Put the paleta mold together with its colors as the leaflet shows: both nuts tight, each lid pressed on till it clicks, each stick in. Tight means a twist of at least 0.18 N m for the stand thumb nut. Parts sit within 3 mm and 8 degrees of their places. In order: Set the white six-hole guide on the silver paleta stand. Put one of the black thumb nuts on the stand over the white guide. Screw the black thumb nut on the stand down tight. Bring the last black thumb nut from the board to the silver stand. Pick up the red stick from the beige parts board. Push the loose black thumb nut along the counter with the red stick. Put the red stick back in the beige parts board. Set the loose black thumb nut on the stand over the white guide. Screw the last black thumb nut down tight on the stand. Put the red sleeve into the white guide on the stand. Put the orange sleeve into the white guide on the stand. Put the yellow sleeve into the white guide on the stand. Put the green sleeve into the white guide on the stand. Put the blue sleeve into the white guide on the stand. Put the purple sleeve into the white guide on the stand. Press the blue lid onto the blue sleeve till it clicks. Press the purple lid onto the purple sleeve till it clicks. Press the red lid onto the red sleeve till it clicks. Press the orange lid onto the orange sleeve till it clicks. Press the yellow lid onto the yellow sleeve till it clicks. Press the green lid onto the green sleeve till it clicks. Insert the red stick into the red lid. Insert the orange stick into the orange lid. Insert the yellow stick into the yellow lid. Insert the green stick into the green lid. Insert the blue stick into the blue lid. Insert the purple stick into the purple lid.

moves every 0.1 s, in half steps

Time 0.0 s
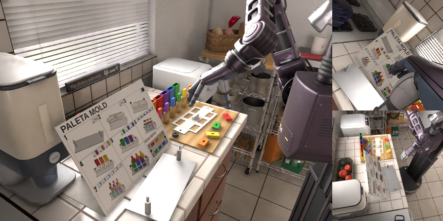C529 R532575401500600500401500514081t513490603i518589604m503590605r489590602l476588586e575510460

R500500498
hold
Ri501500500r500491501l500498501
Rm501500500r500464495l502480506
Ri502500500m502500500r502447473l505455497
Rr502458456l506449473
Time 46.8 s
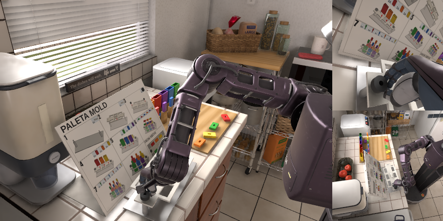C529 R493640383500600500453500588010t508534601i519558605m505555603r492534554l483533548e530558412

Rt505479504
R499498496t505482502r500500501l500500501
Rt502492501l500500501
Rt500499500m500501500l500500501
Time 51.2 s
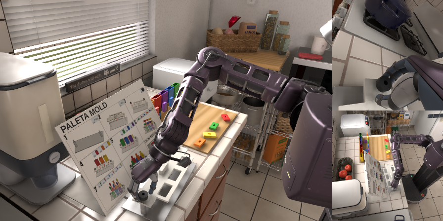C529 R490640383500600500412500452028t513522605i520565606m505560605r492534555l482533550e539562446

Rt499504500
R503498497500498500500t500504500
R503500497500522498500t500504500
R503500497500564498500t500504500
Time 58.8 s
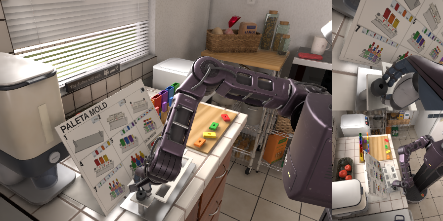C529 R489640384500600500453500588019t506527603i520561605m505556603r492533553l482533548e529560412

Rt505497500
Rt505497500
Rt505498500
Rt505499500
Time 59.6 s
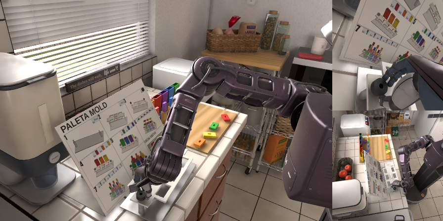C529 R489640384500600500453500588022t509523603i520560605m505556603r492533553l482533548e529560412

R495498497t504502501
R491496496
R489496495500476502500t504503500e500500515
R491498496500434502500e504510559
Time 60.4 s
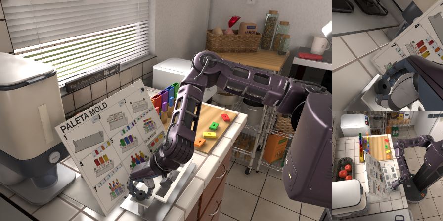C529 R488639382501600500402501520024t514522604i520560605m505556603r492533553l482533548e532561430

R497500503500388502500t499509498
R499500504500388502500t498509498
R498498500500412502500t499500500i500495500m501498502r499500502l500499502
R496496499498454501500i500499500m501502502
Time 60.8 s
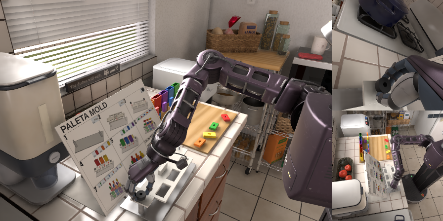C529 R488639383500600500411500454023t514523604i520560606m505556605r492533554l482533550e538564445

Rt499506499i499495499m500498500l501500500
Rt500516495i499493498m500495497r500501498l501500498
R502498499500498500500t501521493i499490498m500492497r500500497
Rt501516495i499492498m500496498l501500498
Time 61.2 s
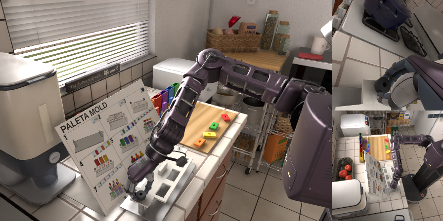C529 R488639383500600500413500451019t513526604i520560605m505555604r492534553l483533548e538563445

R501498496500522500500t502512496m500496499r500500498l501500498
R501500496500566500500t502512497r500500498l500500498e489518487
R500498498500600500500r500500498l500500498
R499498498502612500500t502515495i499491498r500500498l500500498e468518438
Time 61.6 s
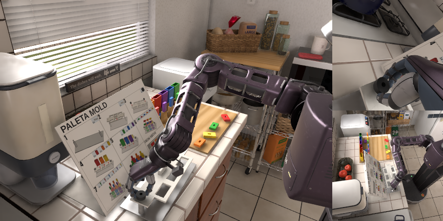C529 R488639383500600499400500498018t512525604i520559605m505553604r492533550l482533546e536566442

R499500496502614500500t503518494r500500498e466496415
R499500498502612500500t505520493i499491498m499497499r500501498l500501498e469464391
R496500499502612500500e476466389
R496500501502612500500t508521492m500498499e485472389
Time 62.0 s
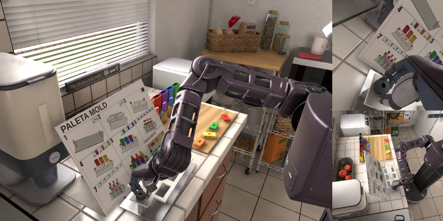C529 R488639383500600499428501569017t510525604i520557605m505551603r492534548l482534544e530562423

R496498501502590500500t504511497i499496499m501500500e493476405
R494498500502550500500t500499500i500501500m500501500r500499501l500499501
Rt500498500i500502500m500503500
R497500503500504500500t501497500i500504500m500505500
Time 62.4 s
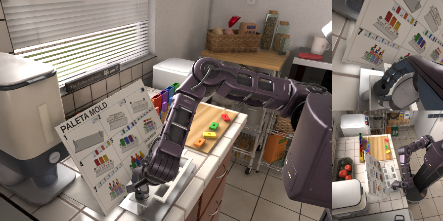C529 R488639383500600500453500588023t509521604i520559605m505553603r492533549l482533544e529560411

R500500502500478500500t501498500i500503500e501500519
R500500500500434500500i499500500e503510561
R500500500500402500500i500499500
R502500500500390500500t501501500
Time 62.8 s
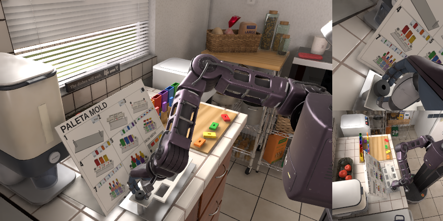C529 R487639383500600500417500556027t510519604i520560605m505557603r492533549l482533545e530560421

R502500499500388500500t501499500m500502501r500500501l500500501e524518603
R503498497500388500500e530546617
R502500499500388502500t502498500i500501500m500503501r500500503l500500502
R502500499500388502500l500500502
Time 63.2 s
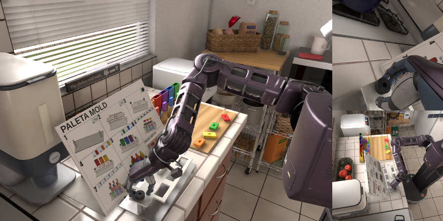C529 R487640383500600501402500480030t511518604i520561605m505559604r492533551l482533546e536565441

R503498497498412501500t502505500m500497501r500501505l501500504
R501496496498454500500i500501500
R501498496500484500500m500499500
Rt500504500m500502500
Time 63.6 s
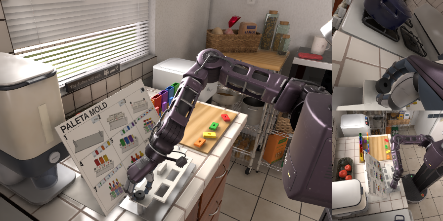C529 R487639383500600500413500451025t513523604i520563605m505558605r492534555l482533550e538563445

Rt500503500
Rt500503500
R502500499500524500500t500503500e497508497
R500500498500566500500t500499500m500499500
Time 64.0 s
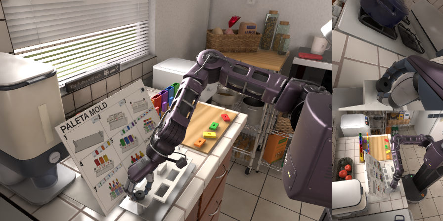C529 R488639383500600500408500461024t513526604i520563605m505560606r492534555l482533550e538563445

R500500498500598500500t500505499i500497500m500496499r500500499e477522461
R500500498500610500500t501511496i499494499m500494498r500500497l500500498
R501500496500612500500t502518494i499491499m500492497e468504424
R501500496500614500500t504519493i499491498m500493497e469472395
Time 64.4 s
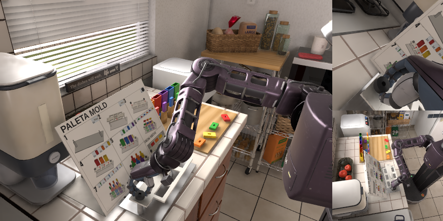C529 R488640383501600499407501536015t509529603i520559605m505553603r492534553l482533548e533567435

R499498496502614500500r500500498l501500498e473466384
R497498497502612500500t508517494i499491498m500496499r500500498e484464383
R495496495502588500500t505507498i500497499m500499500r500500499l500500499e493472403
R495494497502548500500t501497501i500502501m500502501r500500501l499500501
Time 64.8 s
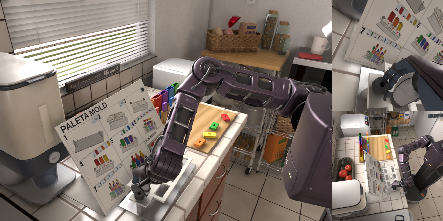C529 R488640383500600499450500587007t506533602i520557604m505549602r492534551l482533546e529560414

R495496497t502494501i500505501m500505501
Rt503492501i500507501m500507501l500500501
Ri500503500m500505500
Ri500499500
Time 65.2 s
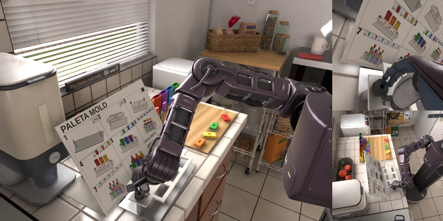C529 R488640383500600500452500588021t505525603i520562605m505556603r492534552l482533548e529560412

hold
Rt503499501
R496500499t503500501
R492500500500494500500
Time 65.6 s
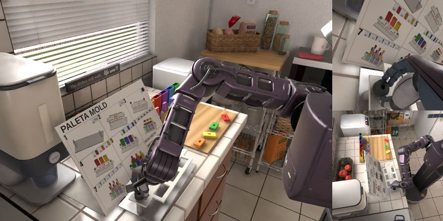C529 R487639383500600500452500588023t506522604i520560605m505556602r492534552l482533548e529560411

R494500499500458500500t503502500e501508537
R496500499500416500500t504503500e507504572
R498500501500392500500t505504499
R500500500500388500500t504505499e521506598
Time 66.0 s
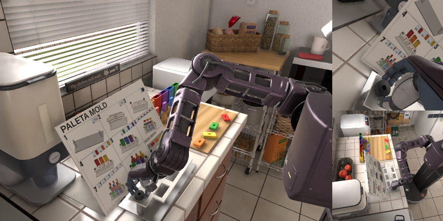C529 R486639383501600500412501547025t510520604i520560605m505556602r492534552l482533548e530560423

R500500500500388500500e527538614
R500500500500388502500t500506499e532544609
R500500502500388502500t499506499
R500498500500394502500t503500500i500495500m500500503r500500503l500500502
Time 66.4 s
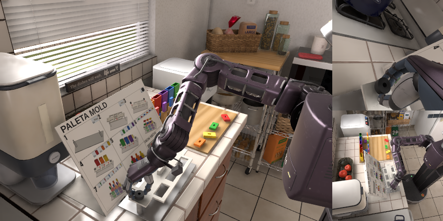C529 R486640383500600501404501471021t510525603i520561605m505556603r492534553l482533548e536566442

R499498496498432501500t503497501i501500500
R501496496498472501500t502496501m500498502
R503498497i500501500m500496501
Rm500495500
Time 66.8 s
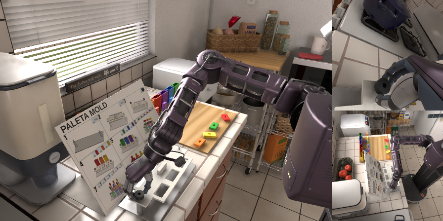C529 R486639383500600500413500451025t513521604i520561606m505555606r492534555l482533550e538564445

Rt500505499i499497499m500498498
R502500499500506498500t501513497i499493499m500495497r500500498l501500499
R502500499500542498500t502520494i499489498m500491496l501500498e492510490
R503500497500584500500t501512497i499493499m500494498r500500497
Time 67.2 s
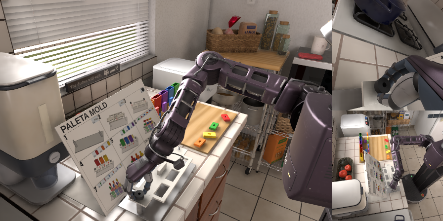C529 R486640383501600500405501469018t512525604i521559605m505553605r492534554l483533548e538565445

R501500496500606502500t502512497i499492498l501500498e473522452
R500500498502612500500t503514496i498491498m500494498r500500498l500500498
R499500498502614500500t503517494m500493497r500500498l500500498e467490409
R498500500502614500500t504519493r500500498l500500498e472464390
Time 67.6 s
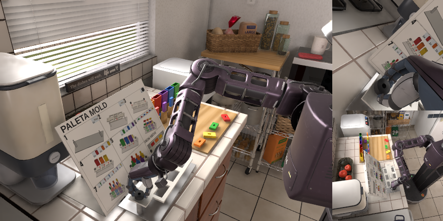C529 R487640383501600499411501545018t511523604i520557605m505552604r492534551l482533546e532567432

R498500500502612500500i499492498r500500498e480458382
R498498501502606500500t504515496i499495499m500496499e488466384
R496498501502572500500t502505499i500498500m500499500r500500501e497478423
R495498503502532500500t501499500i500502500m500501500l500500501
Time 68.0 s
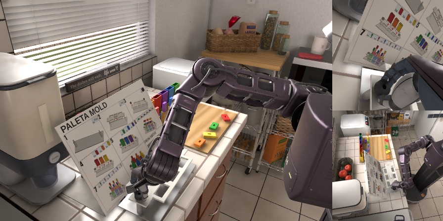C529 R487639383500600500452501588020t509522604i520556605m505552605r492534550l482533545e529560412

Rt501497500i500504500m500503500
R497500503500494500500t502497500i500506500m500505500
R498500500500456500500i500502500e502506542
R498500500502416500500e508504576
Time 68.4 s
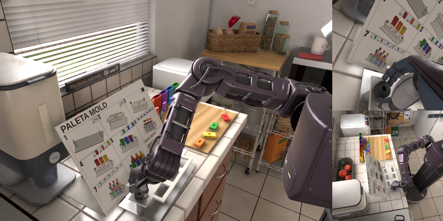C529 R486640383501600500436500577029t510517604i520561605m505557604r492534551l482533546e529560414

R500500500500394502500i500499500
R502500500500388500500e521502596
R502498499500386500500e527536614
R502498499500388500500m500503500r500500501l500500501e532542609
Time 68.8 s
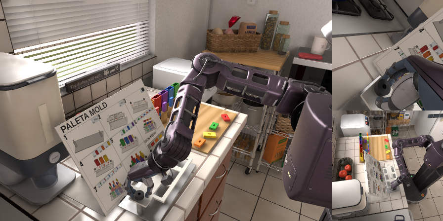C529 R486640383501600500400501509028t511518604i520560605m505557605r492534551l482533546e533563434

R500500500498388501500t501500500i500501500r500500502
R500500498498394501500t501505500i500495500m500496501r499500504l500500504e526486546
R501498496500432502500m500496501
R501496496500472502500i499500500m500496500
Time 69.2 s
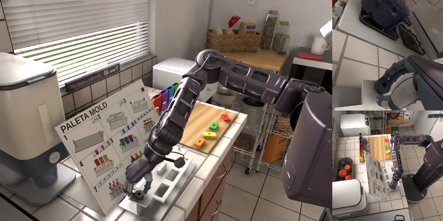C529 R486640383500600501412500452023t512522604i520560606m505556605r491534555l482533550e538563444

Rt500504501i500501500m500495500r500500501
R502498499m500499500
Rt500504500
R502500499500506500500t501505498i499495499m500496498
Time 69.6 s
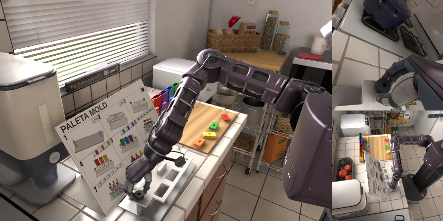C529 R486640383500600500413500451022t512524605i520561606m505556606r492534555l482533550e538563445

R502500499500542498500t501512496i499491498m500491497r500500498l500500498
R500500498500584498500t502517494i499489498m499489496l501500498
R501498496500608500500t502514496i499490498r500500497e473520452
R501498496500614502500t503516495l501500498
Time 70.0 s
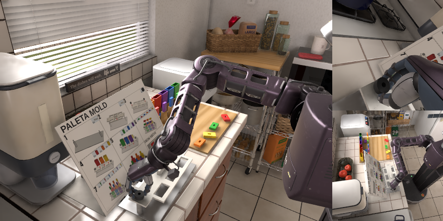C529 R487640383501600499400501507016t511525604i520558605m504549604r492534553l483533548e535567441

R501500496501614502500t504518493i498491497r500500498e467490409
R499500496502612500500t505520492i498491497m500497498r500500498l500500498e472466390
R497498497502614500500r500500498l500500498e478462381
R496498499502606500500t505515495i499494498m500498499e489464386
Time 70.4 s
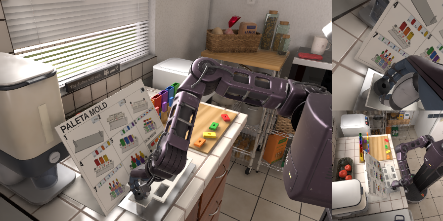C529 R487640383500600499435501576015t508526603i520556605m504549603r492533551l482533545e530563421

R496496499502570500500t503505499i500498500m500499500r500500501l500500501
R496496501t502499500i500502500m500501500
Rt502497500i500504500m500502500
Rt502496500i500506500m500505500
